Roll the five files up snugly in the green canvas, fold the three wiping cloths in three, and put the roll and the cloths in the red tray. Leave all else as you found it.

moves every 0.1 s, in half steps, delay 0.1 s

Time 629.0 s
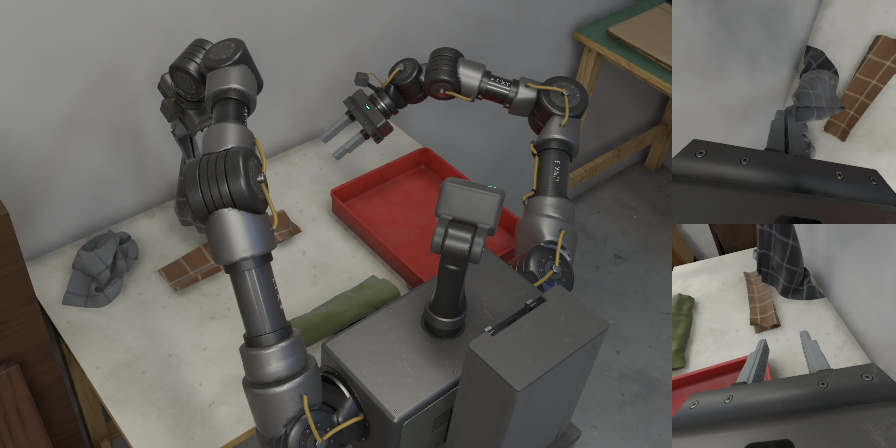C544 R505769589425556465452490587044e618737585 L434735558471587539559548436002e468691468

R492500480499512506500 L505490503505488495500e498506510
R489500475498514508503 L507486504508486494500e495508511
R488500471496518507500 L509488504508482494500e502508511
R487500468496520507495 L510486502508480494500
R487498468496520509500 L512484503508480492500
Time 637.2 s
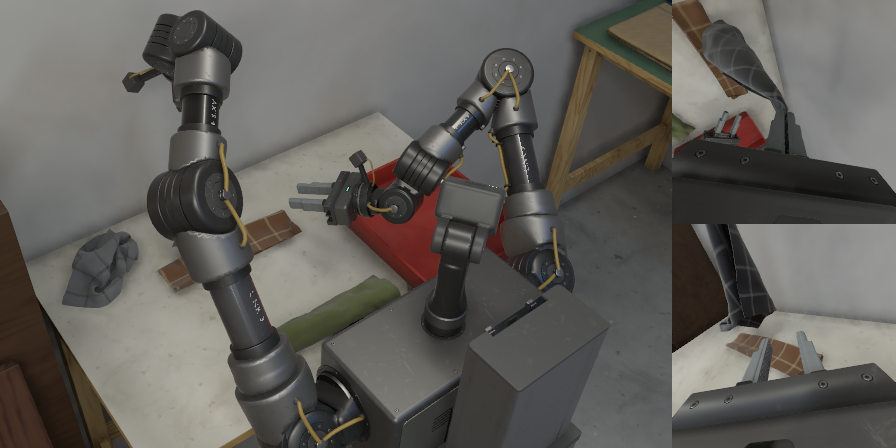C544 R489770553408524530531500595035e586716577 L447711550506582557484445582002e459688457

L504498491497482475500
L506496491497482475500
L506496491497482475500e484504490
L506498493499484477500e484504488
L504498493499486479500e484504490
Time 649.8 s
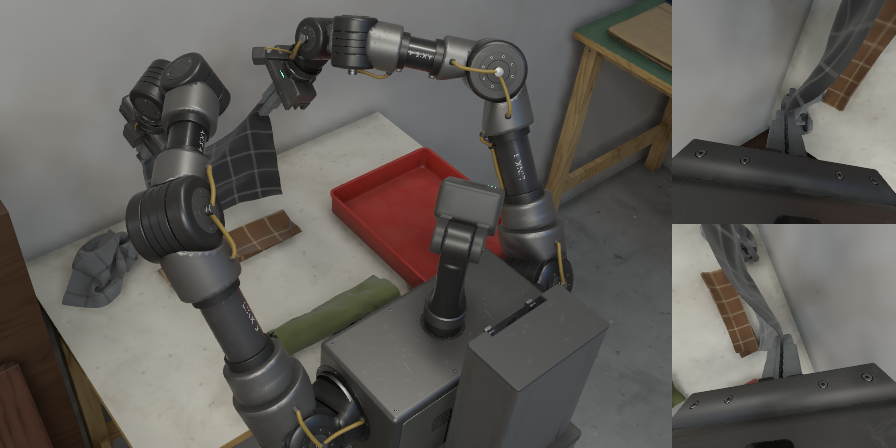C544 R473732570449584520460457581002e572687541 L423729533470587540561549438002e455685444

R499492504511500496500e490498490 L494506499494514507500
L498504500497508503500
L502502500500504502500
hold
R500500498502500500500 L500498500
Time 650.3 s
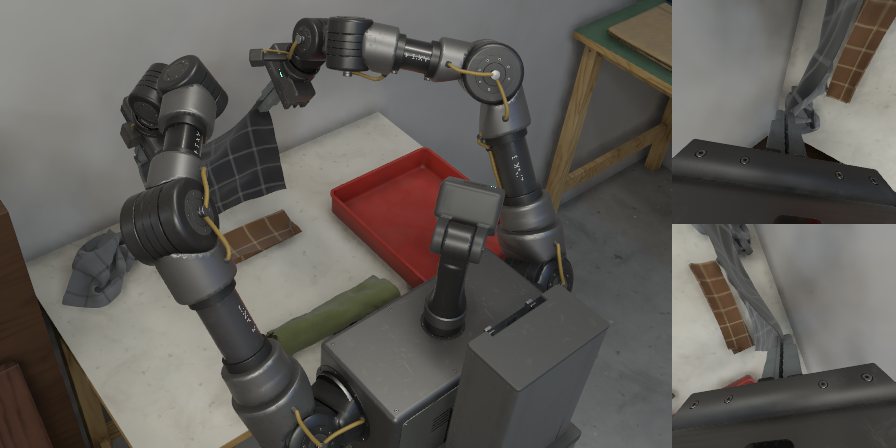C544 R473730571451583525459452578002e570686539 L423731533470587540552550431002e453686444

hold
hold
hold
hold
hold
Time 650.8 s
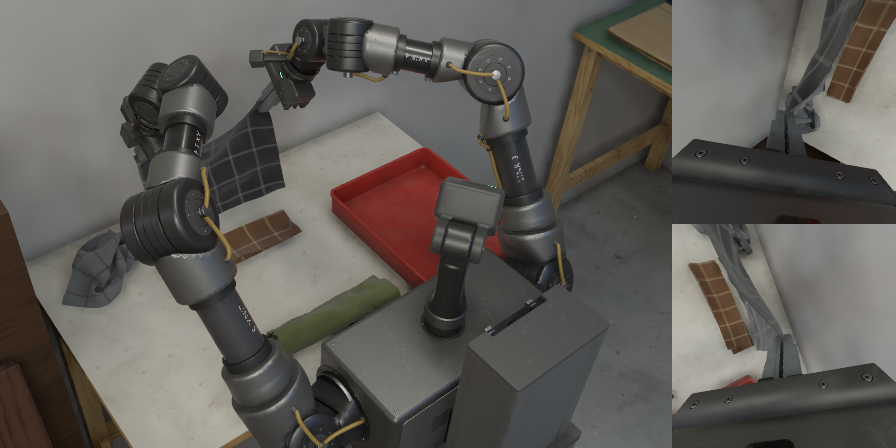C544 R473730570451583526459452577002e570686538 L423730533470587540552550431002e453686444

hold
hold
hold
hold
hold
hold
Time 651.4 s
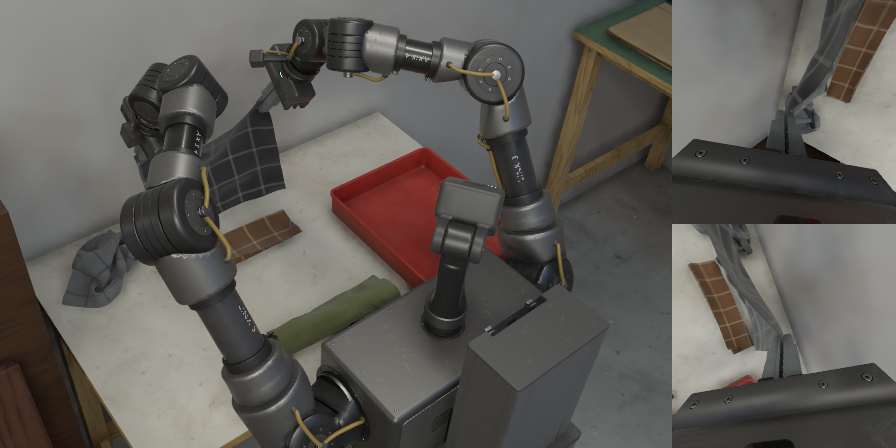C544 R473730570451583526459452577002e570686538 L423730533470587540552550431002e453686444

hold
hold
R498500508 L498500508
R496502520502500500500 L494500517502500502500
R493506531504502501500 L490502528
R491508541506502501500 L486502536503500505500
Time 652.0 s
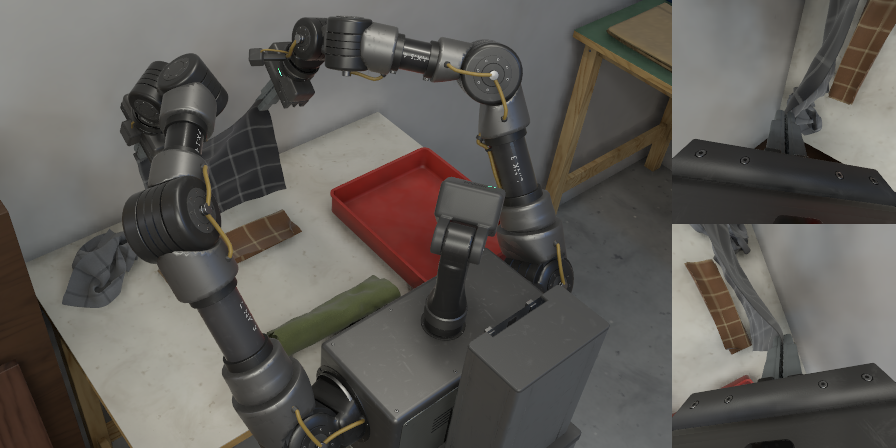C544 R472731573451583526459451577002e569686539 L422730535469586541552551431002e453687446

R488508544506502501500 L483502539503500505500
R488508546508502502500 L483502541505500507500
R488508546508502502500e481520520 L482502543505500507500e497520542
R488508546507502504500 L482502543505500507500
R485510548507502504500 L482504545505500507500
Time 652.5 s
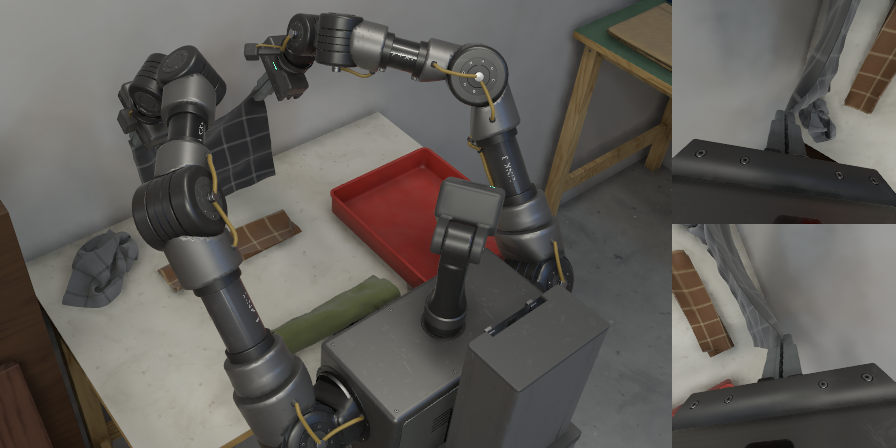C544 R469733584450581532461447575002e565690542 L418731545465583543549555433002e454690455

R486510546507502504500 L482506545505500507500
R484508544509502506500 L483504541506500508500
R485508540509502506500 L483504539506500508500
R485506538507502506500 L484504535506500508500e496522528
R486506534507502506500 L486506534506500508500e494522527
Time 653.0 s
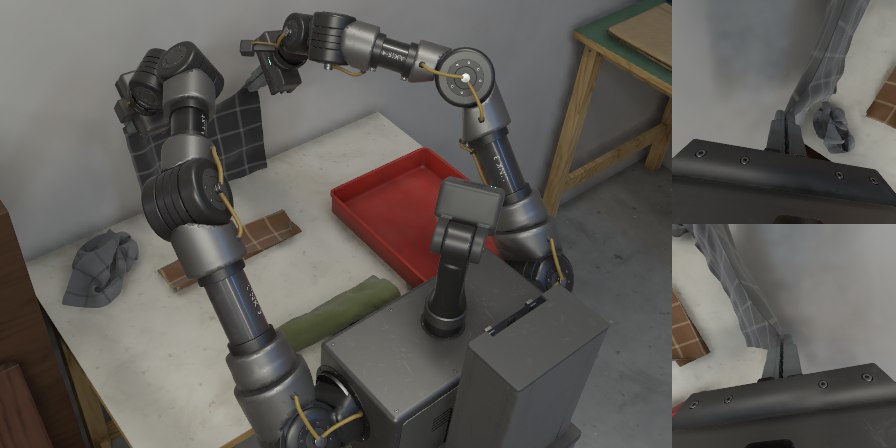C544 R465735595448576538464440572002e561694546 L413732556460579547546561435002e455694464

R487506532507502506500 L485506529505500507500
R488506528507502504500 L488508528505500507500
R491508523505502503500e492516517 L491508523505502507500
R494510519e496518520 L492510519
R497512512 L494512509502500502500
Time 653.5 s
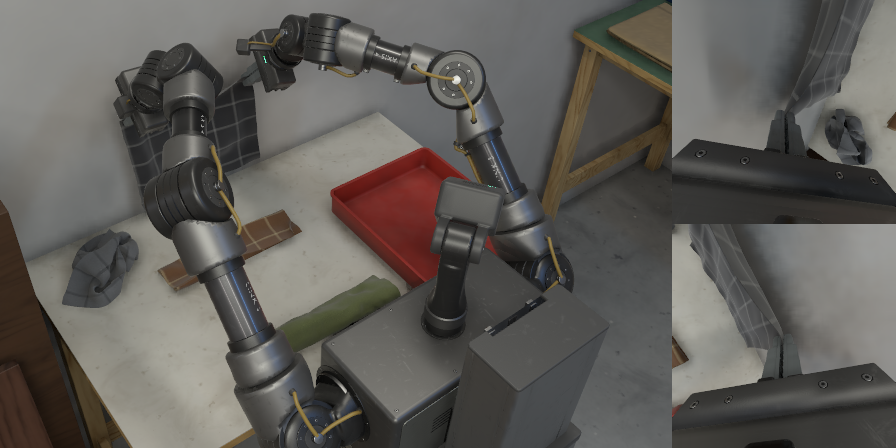C544 R462737602446573542468436569002e559698549 L410734563456575550541566437002e455699470

R500516502 L499516504
R503514495498500500500 L505516497498500500500
R504512493 L506514493497500497500
R505514495497498497500 L504512493
R505514495497498497500 L504514493497500497500
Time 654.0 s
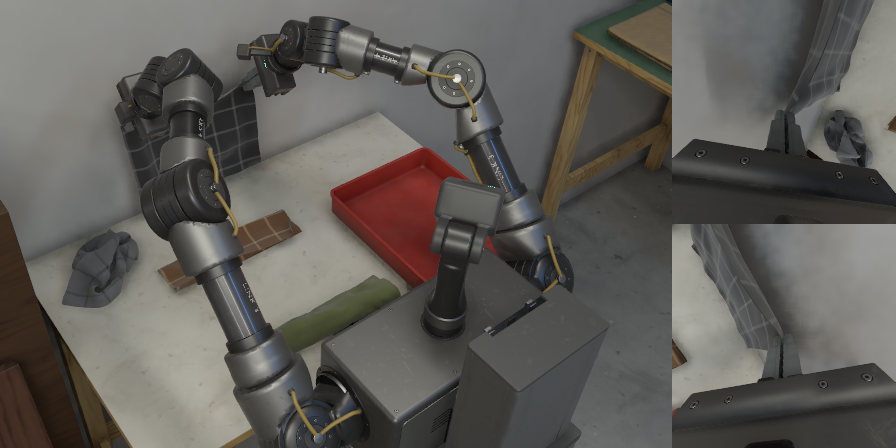C544 R463741603446573541468436570002e559700552 L410738563457576549542565437002e453700470

R506514493497498497500 L504514493497500497500
R506512491497500497500 L506512491495500497500
R508510490495498497500 L508510490495498497500
R508508490495498497500 L508508490495498497500
R509508488495498495500 L509508488495500497500
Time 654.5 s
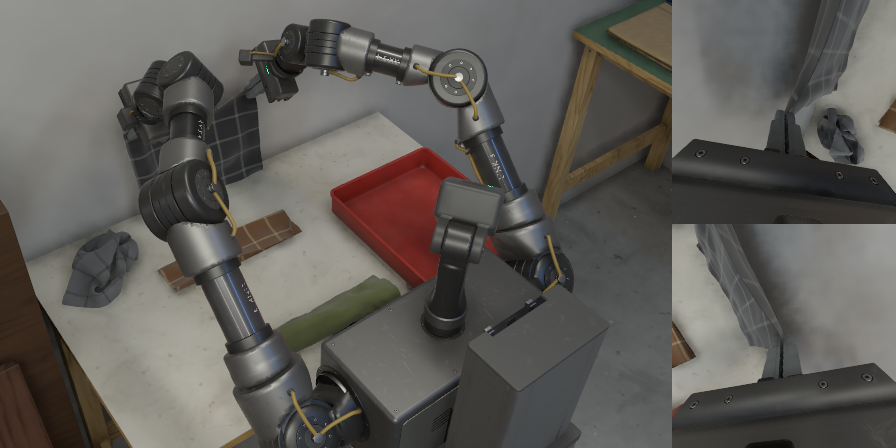C544 R464744601447576538465440572002e560700553 L411741561458579546544561435002e453700470

R509508486495498495500 L511508486493500496500
R510508484495498495500 L512508484493500496500
R512506484493498496500 L512508484493500496500
R514508483493498496500 L514508485493500496500
R515508481493498494500 L512508482493498496500
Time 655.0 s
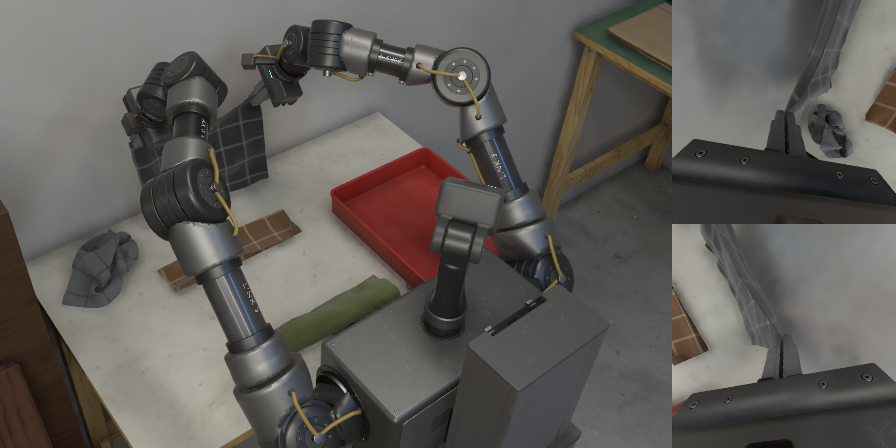C544 R467746597450580533461446574002e561699553 L414744558461582541546556431002e453699469

R515510481493498494500 L515510481493498494500
R515510481493498494500 L515510479491500494500
R515514481493498494500 L515512479491500496500
R517514481493498494500 L517512479491498496500
R517514479491498494500 L517514479493498496500
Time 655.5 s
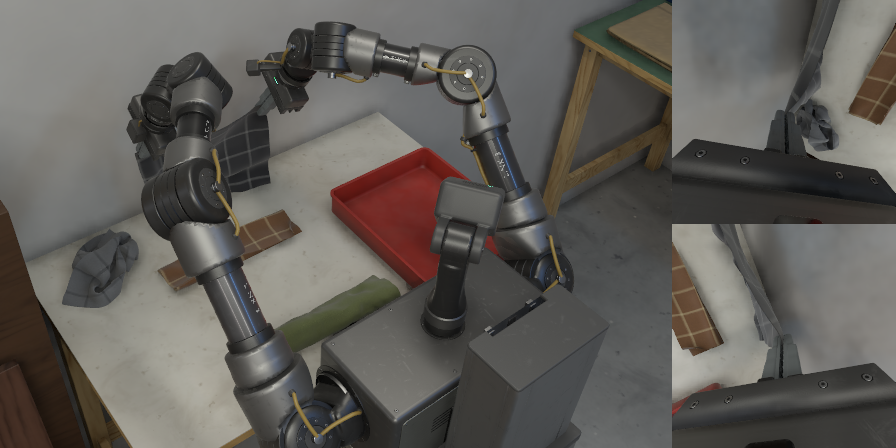C544 R470749592453584527457452576002e563698553 L418746553464586535548549428002e454698468

R517514477491498494500 L517514477491500496500
R516514475493498494500 L515516477491500494500
R518514475493496494500 L517516477491498494500
R517516477491496494500 L518516475491498494500
R519516478490496492500 L520514476491500494500
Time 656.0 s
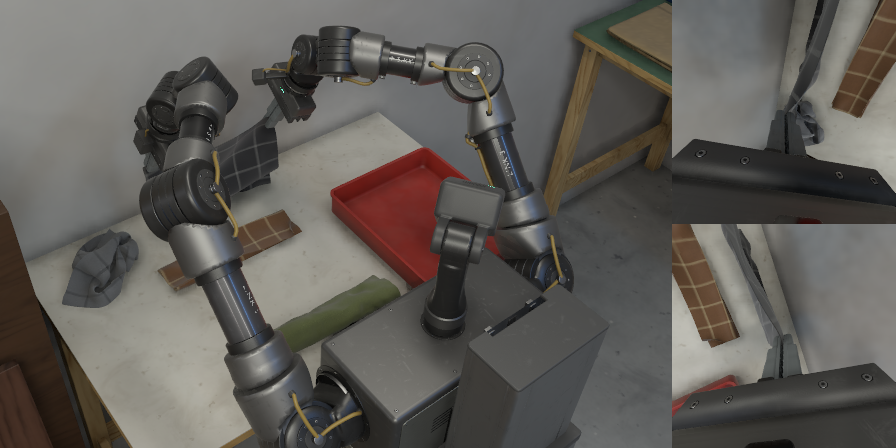C544 R475753586457588521454459578002e566698554 L422750547467590528551542425002e454697467

R518516475490498492500 L518514475491500494500
R518514475491498494500 L518516475490498492500
R518516475491498494500 L517516477490498492500e508494494
R517514479491496494500 L517514479491498494500e510490494
R517514479492496492500 L517512479491500494500e510490494
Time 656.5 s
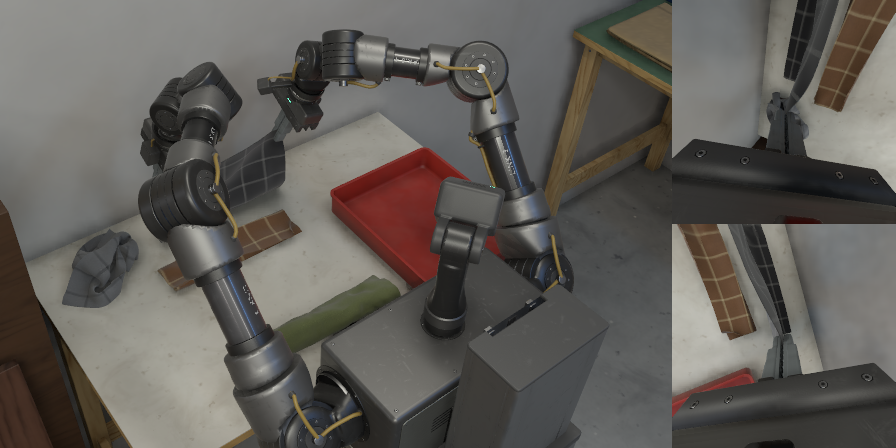C544 R479757581462592513450468580002e568698556 L427754541473594520554532422002e454696466

R515512481491498494500 L513512480491500494500e507494497
R509510486493498494500 L509510486493500494500
R506508491 L508506492
R503504495 L505504495498498498500
R503500497498500500500
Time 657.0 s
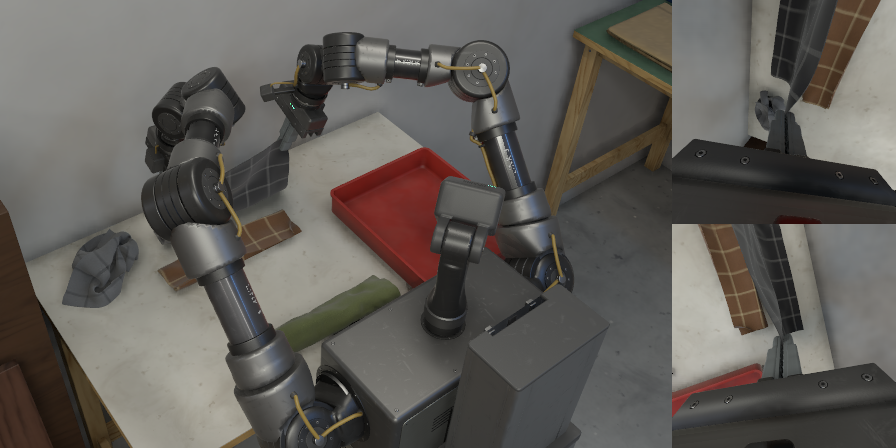C544 R482759577466594507447475581002e569698556 L430757538476596515556526421002e455695465

hold
R500500500
hold
hold
hold
R497502503498500498500 L497504503496500499500
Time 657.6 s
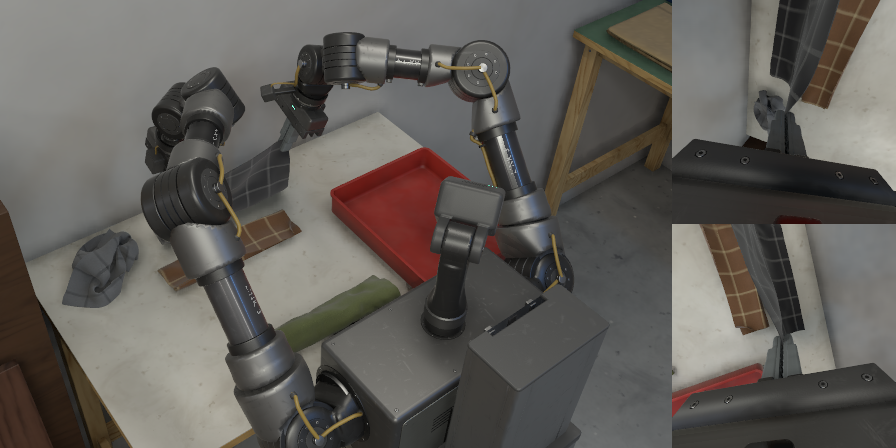C544 R482759577466594506447475581002e569698557 L430757538477596515556526421002e455695465

R494508509495498497500 L494508507495500497500
R491514514491498494500 L491514512493500494500
R490518518491498494500 L486518515491498494500
R486518517493498494500 L486520517491500494500
R488520518 L485520519
